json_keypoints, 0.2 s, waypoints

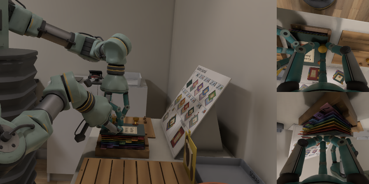R 468 -4 889, 62 53 -58, -35 85 40, 6, tips 0 -11 147, 10 5 147, -9 5 146. L 453 83 893, -2 -2 -100, -55 84 0, 21, tips 0 18 148, 16 -10 148, -16 -9 148. Base. Camera 414 -905 1168, 12 98 -18, 99 -11 6
{"right": {"points": [393.2, -68.3, 958.5, 472.2, -15.2, 884.3, 463.2, 6.4, 894.6], "thumb": [0.0, -10.6, 146.9], "index": [9.8, 5.4, 146.6], "middle": [-9.0, 5.3, 146.5]}, "left": {"points": [455.4, 85.4, 1012.9, 441.5, 100.3, 892.8, 463.8, 66.0, 893.0], "thumb": [0.0, 17.7, 148.1], "index": [16.4, -9.8, 147.8], "middle": [-16.0, -9.2, 147.7]}, "base": [0.0, 0.0, 0.000]}

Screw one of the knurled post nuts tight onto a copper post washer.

{"right": {"points": [393.9, -67.9, 956.1, 473.3, -16.8, 880.6, 462.9, 8.4, 892.6], "thumb": [0.0, -14.5, 147.8], "index": [12.4, 4.9, 147.8], "middle": [-9.3, 5.6, 146.6]}, "left": {"points": [455.5, 85.0, 1011.8, 447.3, 93.2, 891.7, 459.7, 72.5, 891.9], "thumb": [0.0, -1.9, 135.4], "index": [-8.3, 4.7, 129.4], "middle": [7.9, 4.4, 130.0]}, "base": [-0.2, -0.1, 0.000]}
